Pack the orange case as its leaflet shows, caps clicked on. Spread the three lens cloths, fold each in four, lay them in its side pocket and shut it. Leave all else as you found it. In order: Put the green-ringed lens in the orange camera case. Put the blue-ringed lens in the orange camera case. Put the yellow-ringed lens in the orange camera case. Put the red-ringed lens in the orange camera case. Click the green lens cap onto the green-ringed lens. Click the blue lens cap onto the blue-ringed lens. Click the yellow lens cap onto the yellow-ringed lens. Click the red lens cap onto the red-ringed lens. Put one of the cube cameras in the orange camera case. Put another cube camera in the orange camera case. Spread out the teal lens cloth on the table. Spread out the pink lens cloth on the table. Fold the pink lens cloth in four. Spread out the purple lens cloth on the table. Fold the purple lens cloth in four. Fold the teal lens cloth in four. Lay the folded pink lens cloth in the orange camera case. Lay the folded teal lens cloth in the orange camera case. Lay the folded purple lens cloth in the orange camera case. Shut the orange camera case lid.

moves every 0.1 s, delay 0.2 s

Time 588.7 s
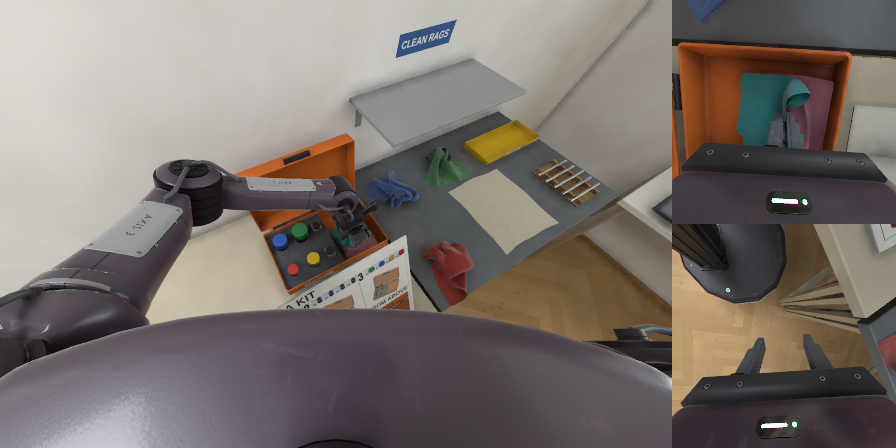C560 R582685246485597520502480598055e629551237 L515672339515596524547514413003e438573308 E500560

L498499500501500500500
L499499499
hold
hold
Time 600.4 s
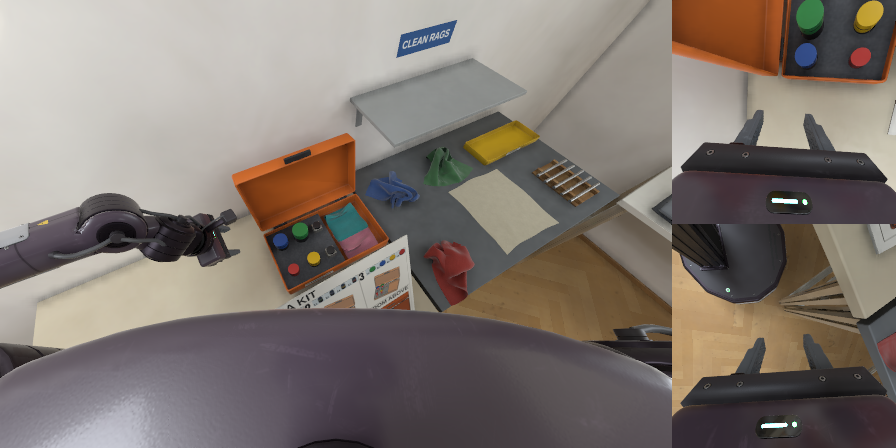C560 R583685246485597520502480598055e630551237 L428637316505591541545534418058e367548244 E500560

B494500508
B484499521
B472497535
B461496548
B453496558
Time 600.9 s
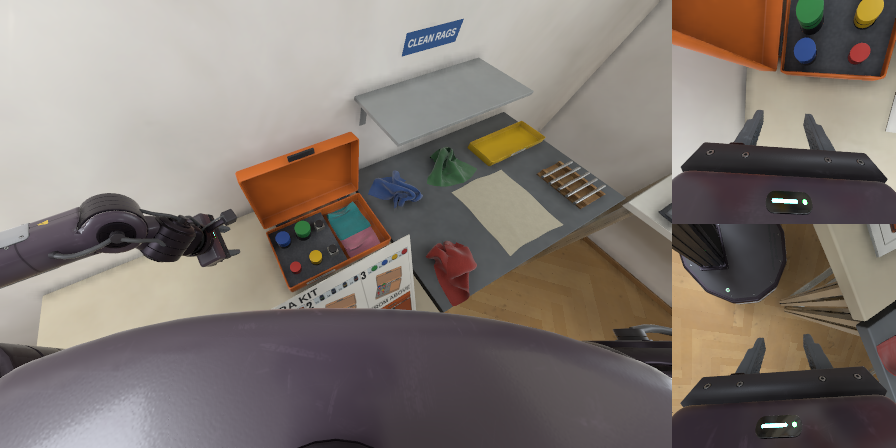C561 R583685245485597520502480598055e630551235 L428637315505591540545534417058e367548237 E500560

B447495565
B444494569
B444493570
B447493568
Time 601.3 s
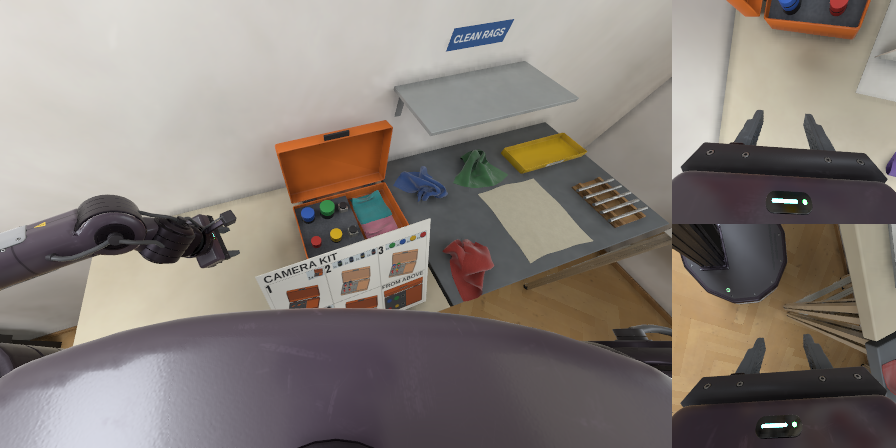C560 R583685246485597520502480598055e630551237 L428637315505591541545534418058e368548236 E500560

B451494562
B458495553
B467497542
B477498530
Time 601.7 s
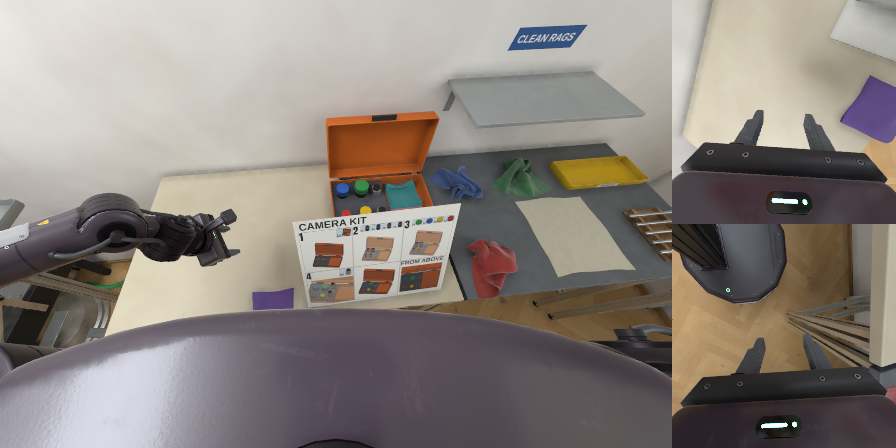C560 R583685247485597521502479598055e630551238 L428637316505591541545534418058e368548240 E500560

B489499515
hold
hold
hold
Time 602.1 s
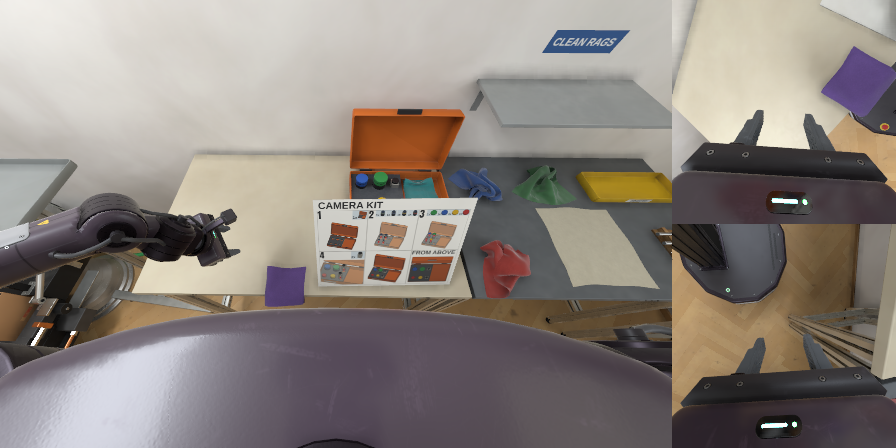C560 R583685247485597521502479598055e630551239 L428636317505591541545535418058e368548246 E500560

hold
hold
hold
hold
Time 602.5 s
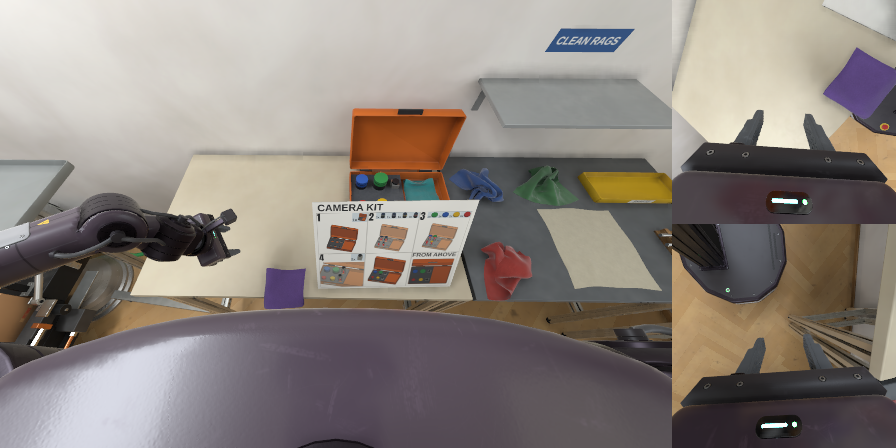C560 R583685246485597520502480598055e630551236 L428637316505591541545534417058e367548243 E500560

hold
R500500500 L500500500
L502501497500501500500
L505503494501503500500
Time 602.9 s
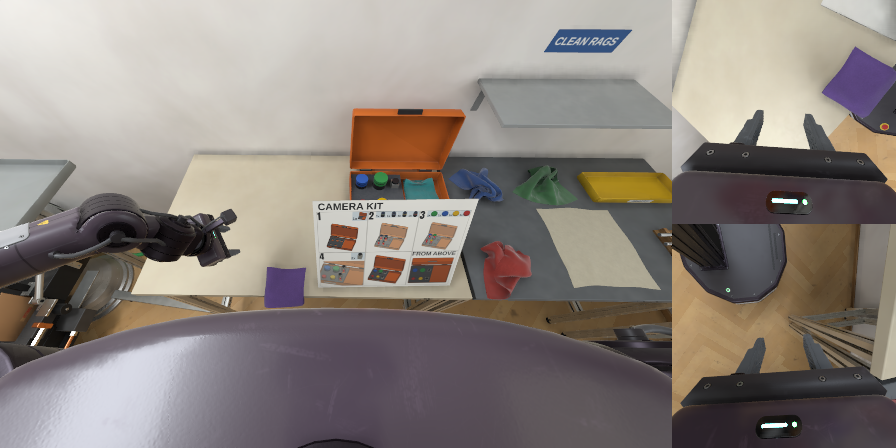C560 R583685246485597520502480598055e630551237 L428637316505591541545534418058e367548244 E500560

L509506489502506500500
L513509486503509501500
L517512483504511501500
L520514480504513501500
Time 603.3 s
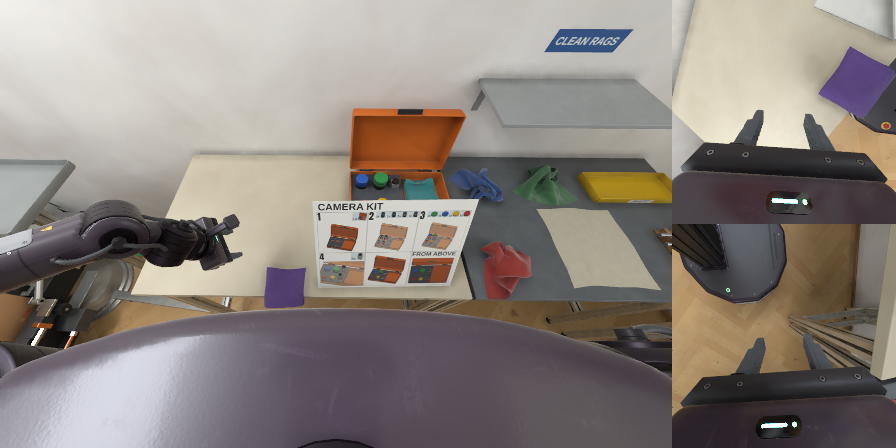C560 R583685246485597520502480598055e630551237 L431639313508590542539536415058e367549242 E500560

L522515478504514500500
L522515478504514500500
L521515479504514501500
L522515479504514501500
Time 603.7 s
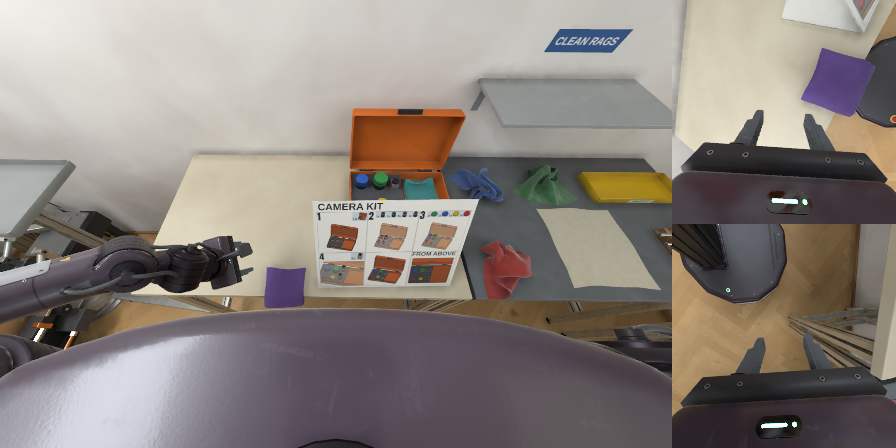C560 R583685246485597520502480598055e630551237 L440646304515588545521541412058e367549241 E500560

L521516479505513500500
L519517479506511500500
L516518479508507500500e505524513
L514519480510502500500e508537513
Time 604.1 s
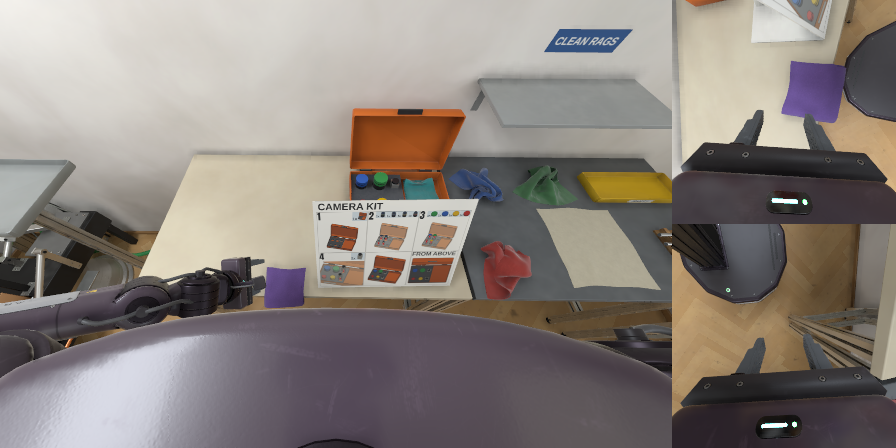C560 R583685246485597520502480598055e630551237 L449653295524585547503547412058e368554246 E500560

L512520479512500500500e512546514
L509519480512500500500e516547509
L505516483513499500500e516544500
L502513485514499500500e516539492
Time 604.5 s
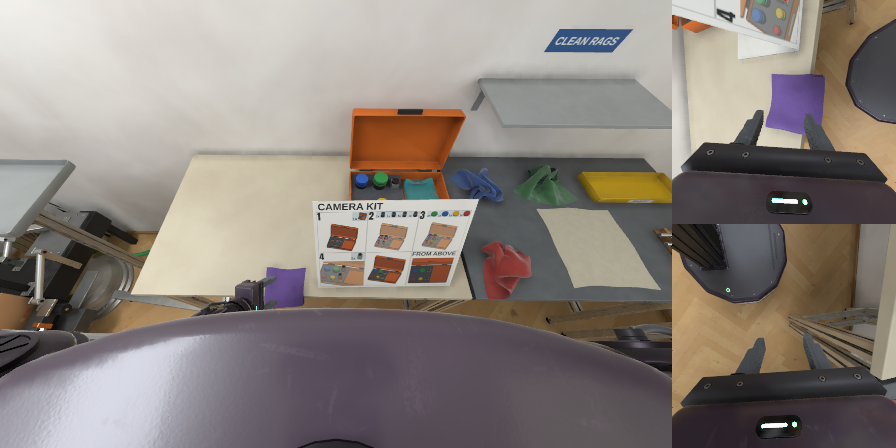C560 R583685246485597520502480598055e630551237 L456661286526578557499560420058e373571251 E500560

L499510487515500500500e516533487
L498508487515500500500e514528483
L498507488515499500500e513525480
L497508488515499500500e515524479
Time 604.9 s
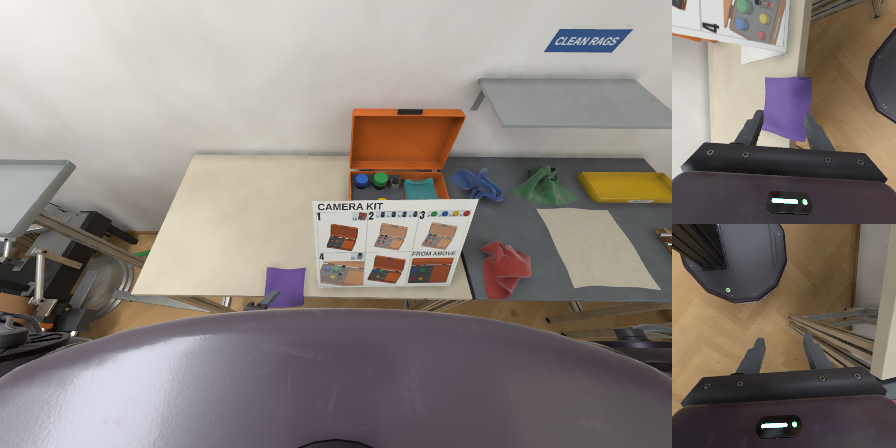C560 R583685246485597520502480598055e630551237 L456667280526564573499575434058e379586246 E500560

L498511490514500500500e516522480
L498514494513500500500e517521481
L499517500511500500500e517519483
L499520504509500500500e517516485
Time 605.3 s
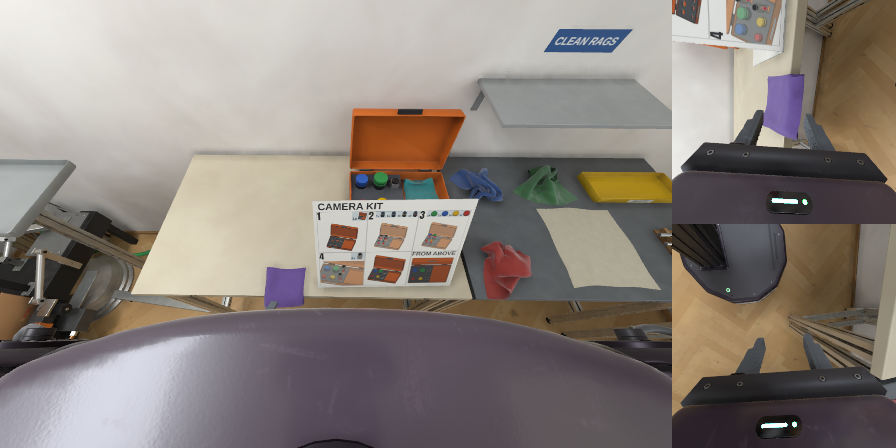C560 R582685246485597520502480598055e630551237 L456672276525546585500588452058e386596237 E500560

L499517505505500500500e513511488
L500511503503500500500e508507492
L499505502e504504496
hold
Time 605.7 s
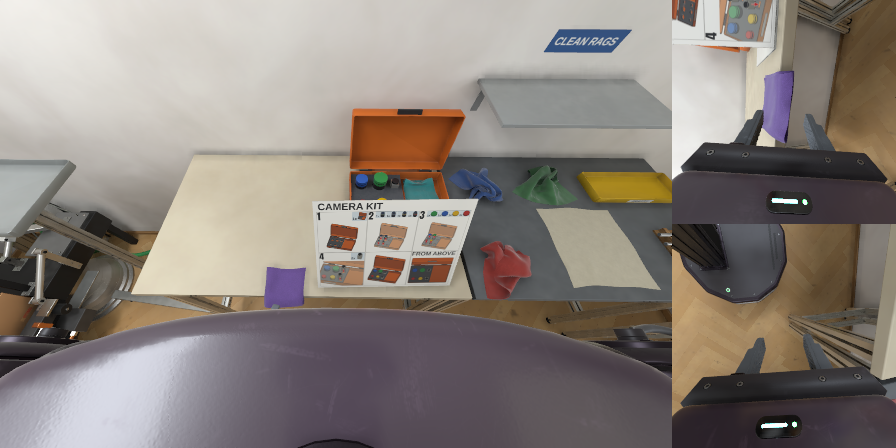C560 R582685246485597520502480598055e630551237 L455679277526536590500593463058e392602232 E500560

L499500500
hold
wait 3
L500500500
hold
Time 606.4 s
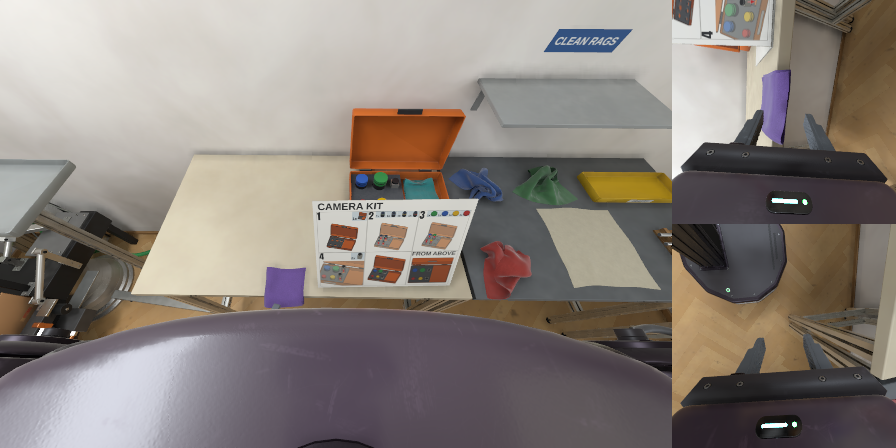C560 R582685246485597520502480598055e630551237 L455680278526535590500593463058e392602231 E500560

hold
L501500506e500500498
L502500512e500499496
L502500513500499500500e500499497
L502500513e500500499
L503499513e499500500
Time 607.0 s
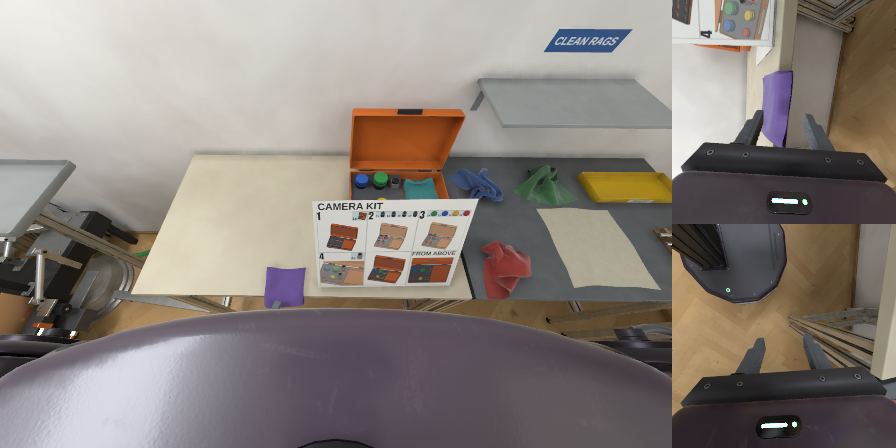C560 R582685246485597520502480598055e630551237 L456680281525535590500593464058e392602230 E500560

L502498512500500500496e499499500
L502498509e499499499
L501499506500500500491e499499497
L501499503
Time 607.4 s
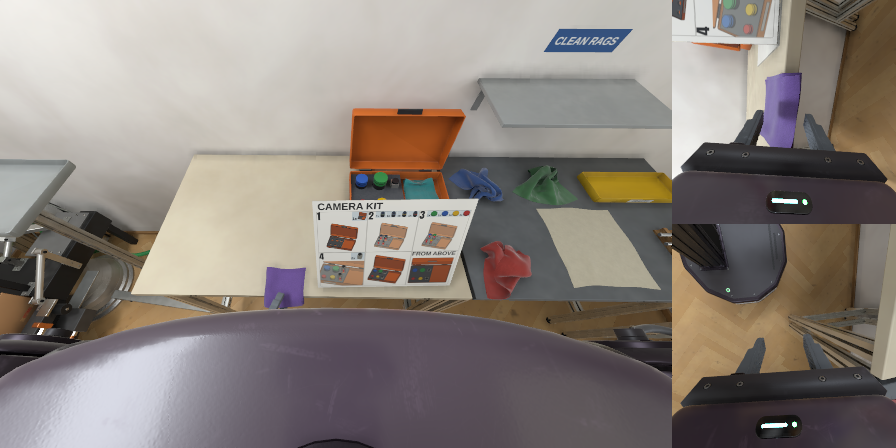C560 R582685246485597520502480598055e630551237 L458680287524535590500593464058e392601230 E500560

L501498501
hold
L499500500
L499500500500500500495
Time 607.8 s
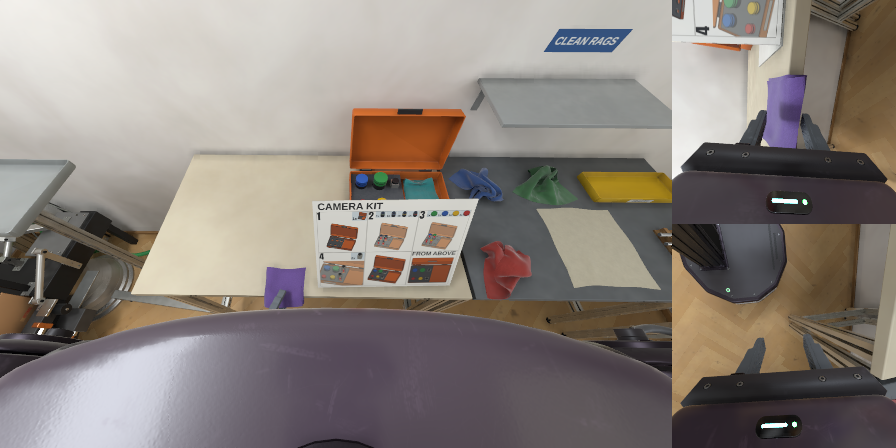C560 R582685246485597520502480598055e630551237 L458679288525535590500593464049e392601230 E500560

hold
L499499499500500500493
L499499498
L499499498500500500493
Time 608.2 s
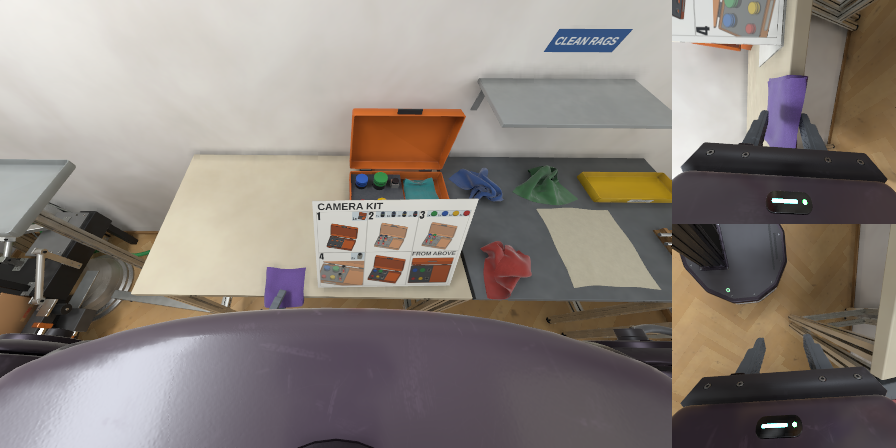C560 R582685246485597520502480598055e630551237 L458679289525535590500593464038e392601230 E500560

L500499498
L500499498501500499493
L500499498
L499499498500500500493e499498496
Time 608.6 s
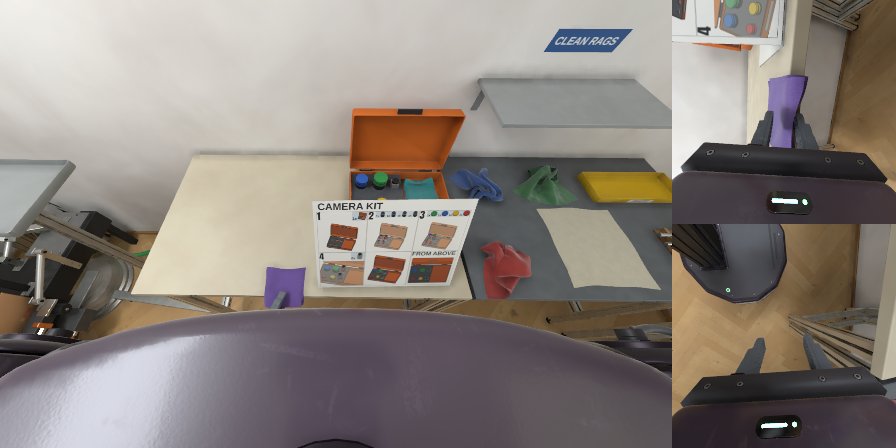C560 R582685246485597520502480598055e630551237 L458679288525535590500593464024e392601229 E500560

L499499498e499498496
L499500498500500500492e500499498
L500500498
L500500498500500500495
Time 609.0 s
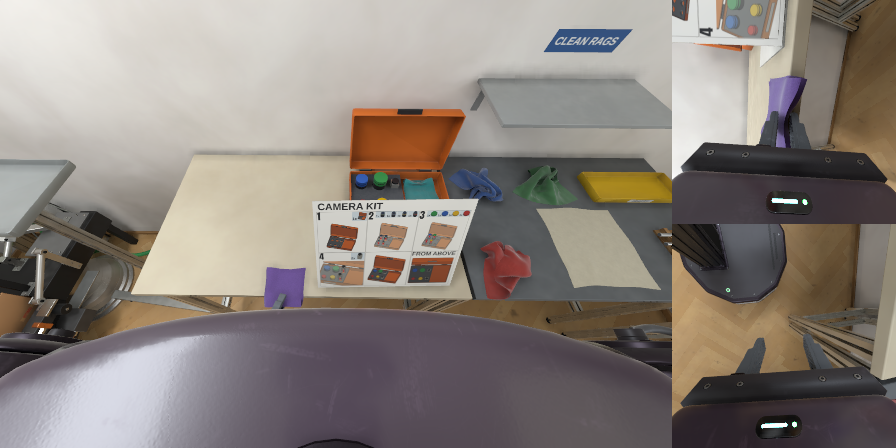C560 R582685246485597520502480598055e630551237 L458679287525535590500593464010e391601228 E500560

L499500498
L499501497
hold
hold
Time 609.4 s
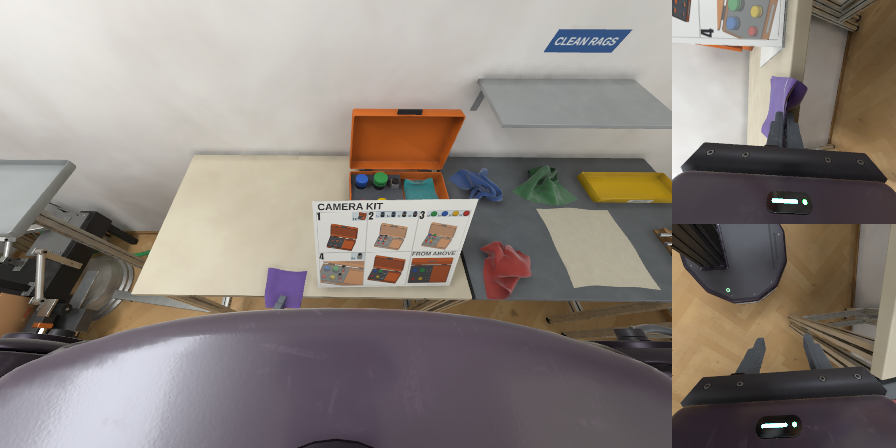C560 R582685246485597520502480598055e630551237 L458679287525535590500593464003e392601228 E500560

hold
L500500499499501500500
L500497499497501500500
L499492500495500500500
L499488501494500500500
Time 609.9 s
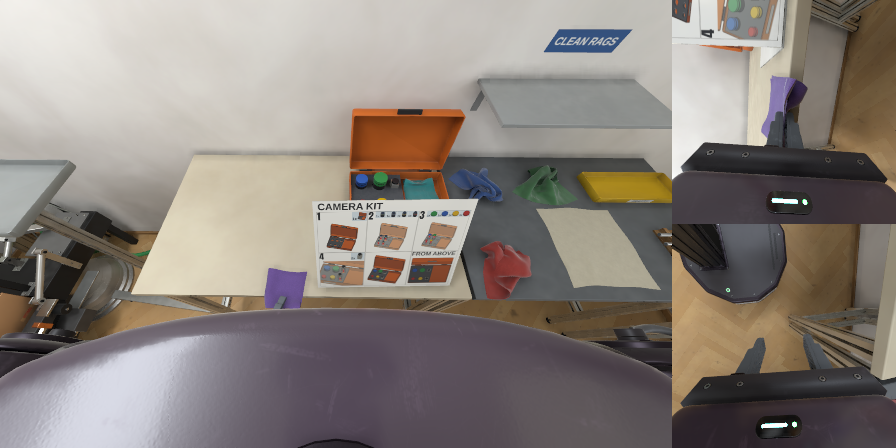C560 R582685246485597520502480598055e630551237 L458678287525536590500593463003e390600228 E500560

L499484501492500500500
L498479502490500500500
L495477506489501500500
L493476509488501500500
